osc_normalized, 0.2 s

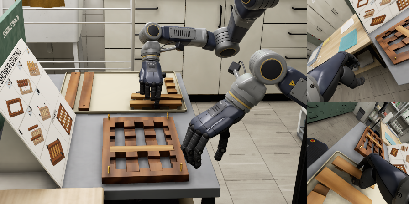R 396 -262 903, 0 0 -100, 15 99 0, 17, tips 15 24 124, 15 69 126, 6 43 74, -10 40 66, -21 39 59. L 418 308 1025, 0 0 -100, -100 0 0, 41, tips 15 -19 124, 21 -75 125, 4 -75 125, -12 -75 122, -27 -78 109. Base. Camera 733 1140 1545, -21 -89 -41, -98 22 2

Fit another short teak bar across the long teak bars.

[0.000, 0.000, 0.000, 0.000, 0.000, 0.000, 0.98, 0.006, 0.027, -0.005, 0.006, -0.032, -0.006, 0.001, -0.001, -0.022, 0.000, 0.001, -0.015, 0.002, 0.000, -0.022, 0.000, 0.000, 0.000, 0.000, 0.000, 0.000, 0.14, 0.000, 0.000, 0.000, 0.000, 0.000, 0.000, 0.000, 0.000, 0.000, 0.000, 0.000, 0.000, 0.000, 0.000, 0.000, 0.000, 0.000, 0.000]
